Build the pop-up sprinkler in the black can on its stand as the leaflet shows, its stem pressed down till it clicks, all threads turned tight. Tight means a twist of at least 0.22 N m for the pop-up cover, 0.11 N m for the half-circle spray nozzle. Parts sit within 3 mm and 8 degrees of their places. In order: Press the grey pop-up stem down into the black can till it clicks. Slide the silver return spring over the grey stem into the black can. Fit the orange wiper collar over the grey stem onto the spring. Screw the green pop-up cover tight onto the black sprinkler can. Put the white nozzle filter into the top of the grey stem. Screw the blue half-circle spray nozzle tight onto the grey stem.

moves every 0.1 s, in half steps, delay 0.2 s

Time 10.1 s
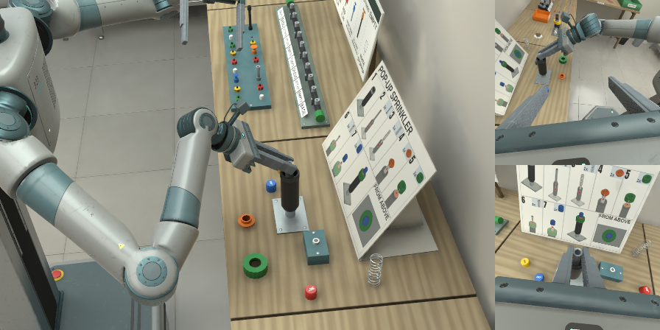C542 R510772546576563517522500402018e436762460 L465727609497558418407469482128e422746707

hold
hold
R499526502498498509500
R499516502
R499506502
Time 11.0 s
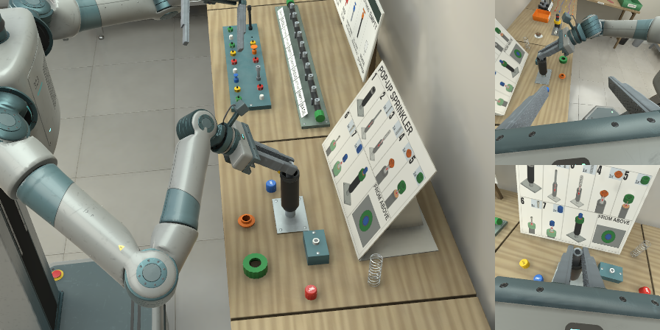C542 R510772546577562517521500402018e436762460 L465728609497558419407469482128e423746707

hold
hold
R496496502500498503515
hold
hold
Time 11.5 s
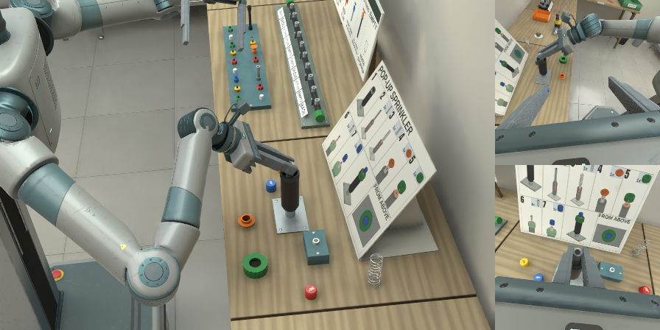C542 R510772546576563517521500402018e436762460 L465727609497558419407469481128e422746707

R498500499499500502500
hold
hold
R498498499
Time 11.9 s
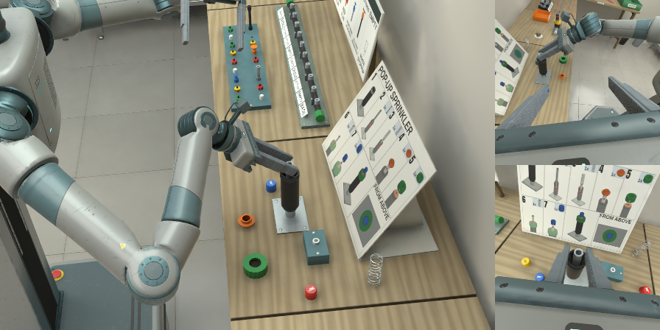C542 R510772547575564517522500402033e437761460 L465727609497558418407469481128e422746707

hold
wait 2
R497478500500500500506
R501458496500500500512
R518444476501504498500
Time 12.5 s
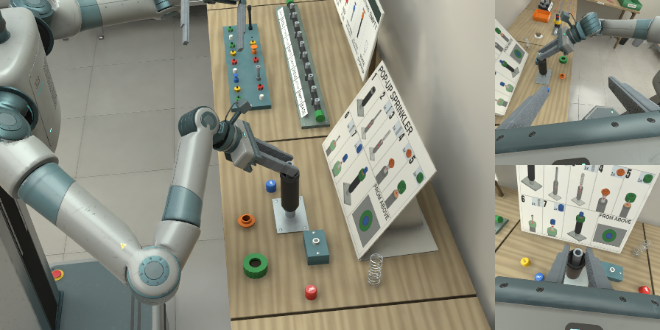C542 R510772546575564517522500402033e437761460 L465727609497558419407469481128e422746707

R538448451501508498506e503464480
R560468425500512497500e489470464
R575488409500510497506
R582510399500510497500
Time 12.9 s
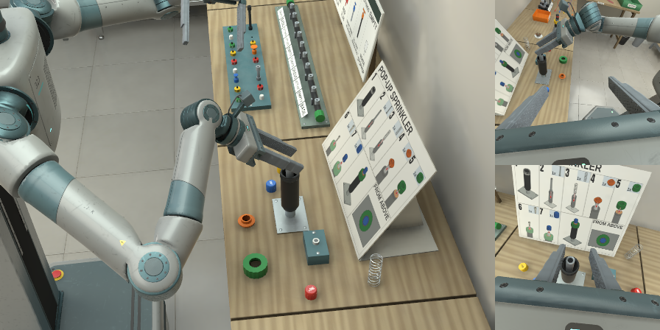C542 R514764542576564515520500402051e438757459 L465727609497558418407469482128e422746707

R583520397500508497500
R582528396501508498500
R580532398501508496500
R579538399
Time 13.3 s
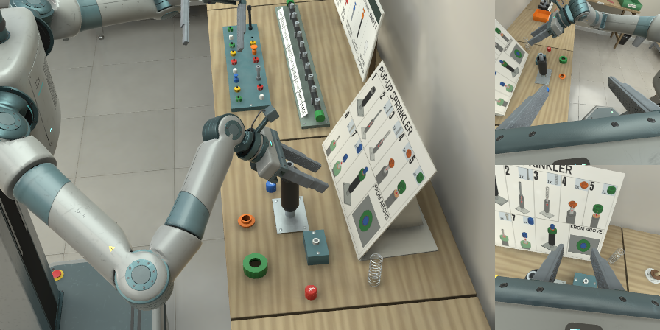C542 R527766526577563511514500401057e434754452 L465727609497558419407469481128e422746707

R578542401500508497500
R580546402500508497500
R577548405500508497500
R573554410500508497500e497508500
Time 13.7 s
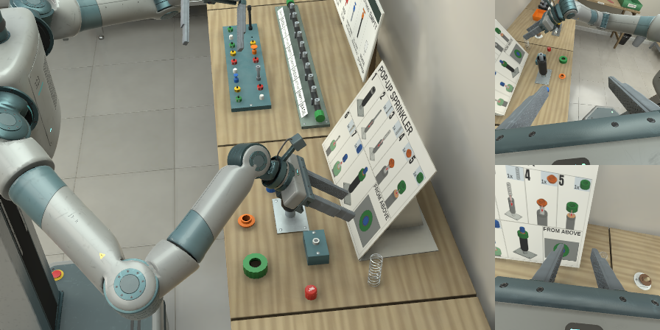C542 R541772510578562508511500401057e430755448 L465727609497558419407469481128e422746707

R563556420500508497500e501510506
R546552440500510497500e503514510
R529544462500508497500
R513528482500506497500
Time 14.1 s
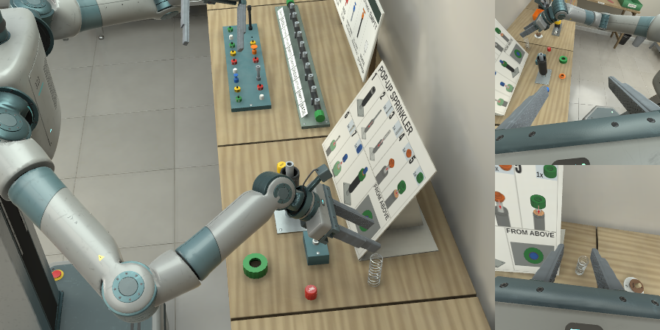C542 R553781495579561505506500400057e428756447 L465727609497558419407469481128e422746707

hold
hold
hold
R497498500
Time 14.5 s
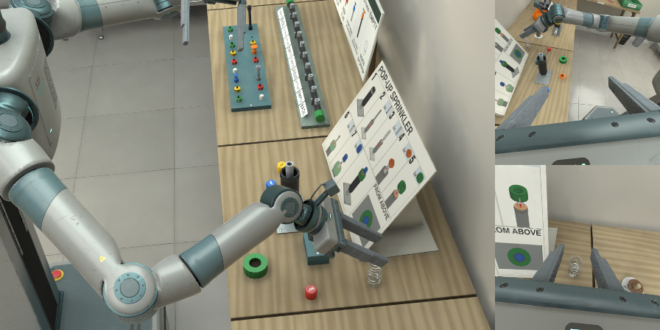C542 R555786492580560502503500400057e428758448 L465727609497558419407469481128e422746707

hold
R497506500500500500490
R496518502
R494530501500500500496
R496534502
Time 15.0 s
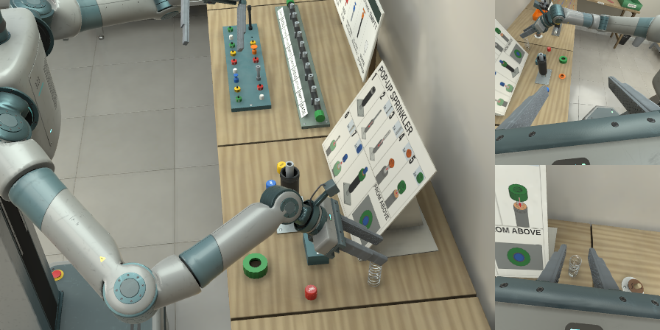C542 R555787491580560502503500400047e428758448 L465727609497558419407469481128e422746707

R496528502
hold
hold
hold
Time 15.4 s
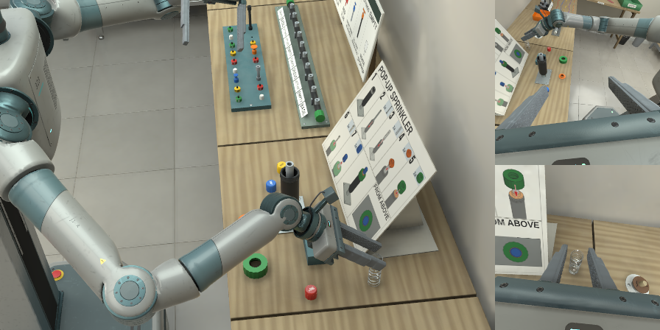C542 R555792492580561502503500400042e427760448 L465727609497558419407469481128e422746707

hold
hold
R498496499500500500481
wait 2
R497498500
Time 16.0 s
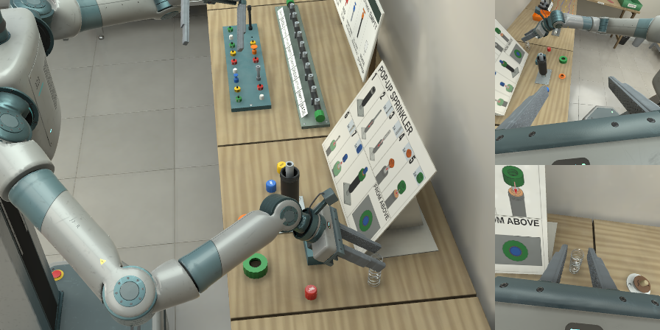C542 R555793492580561502503500400034e427761449 L465727609497558419407469481128e422746707

R497494500
R495476504500498500500
R491452508500496500500
R478422526500492500500
R463404545500488500500
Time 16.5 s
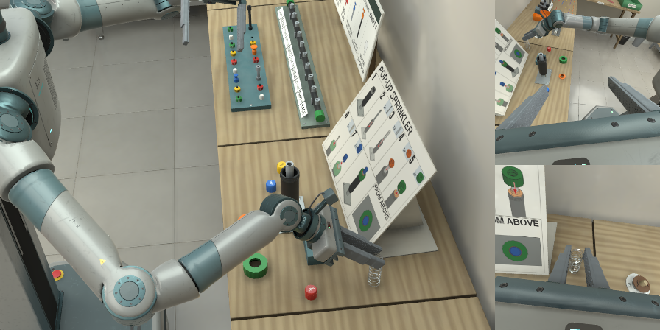C542 R555792492580561502503500400027e427761448 L465727609497558419407469481128e422746707

R447396563500486500500
R436398574500486500500e508462489
R429404584500486500500
R425410589500486500500
